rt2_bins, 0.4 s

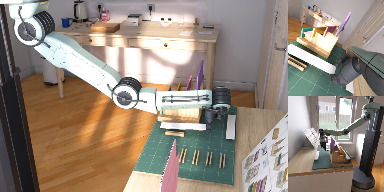R 736 105 57, -9 17 -98, 17 97 16, 16, tips 20 32 148, 21 80 150, 9 54 76, -13 52 68. Base. Camera 594 -1201 793, -9 90 -42, 100 9 -2

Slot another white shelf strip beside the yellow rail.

0 103 124 152 118 143 105 253 128 128 128 128 128 128 128 128 128 128 128 128 128 128 128
